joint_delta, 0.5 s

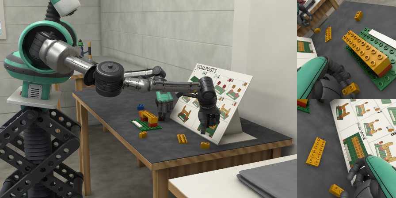R joints 73 41 -56 44 101 -74 -74, 632 -328 62, 0 0 -100, 40 91 0, 12, tips 17 28 107, 17 66 108, 6 43 74, -10 40 66, -21 39 60. L joints 51 23 -40 78 71 -78 -56, 539 63 22, 0 1 -100, -6 100 1, 13, tips 15 -31 124, 24 -59 125, 6 -59 126, -10 -40 66, -21 -39 60. Torso joints 207. Base. Camera 227 -1587 499, 15 96 -23, 99 -15 0

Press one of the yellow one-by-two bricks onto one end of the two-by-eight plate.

R500500500501500500500501t500499500i500500500m500500500r500500500l501500500 L509504505516504484516487t503475491i498510496m500511495r500500495l502500495
